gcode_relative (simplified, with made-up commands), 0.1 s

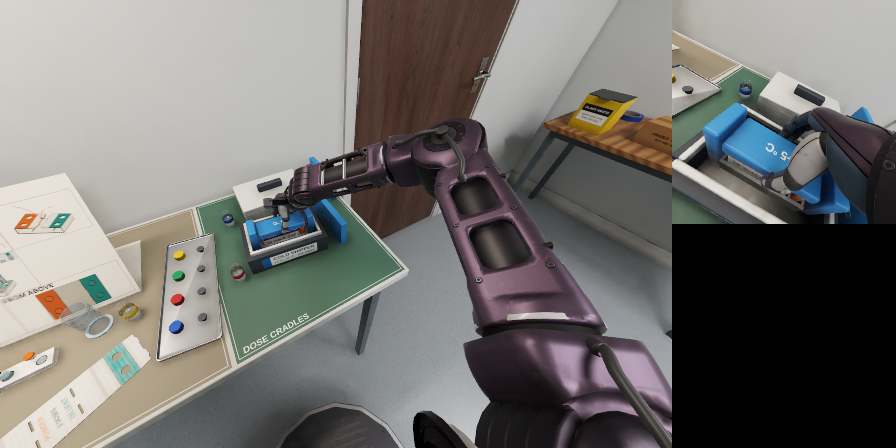R 600 4 87, -7 28 -96, 99 16 -3, 48, tips 13 7 104, 20 68 105, 5 68 105, -8 35 48, -18 35 43. Base. Camera 129 -23 550, 66 -18 -73, -26 -96 0

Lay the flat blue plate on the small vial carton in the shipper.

G91 G1 X-0.3 Y-0.7 Z-0.6 A0.0 B0.0 C0.0 S33.3
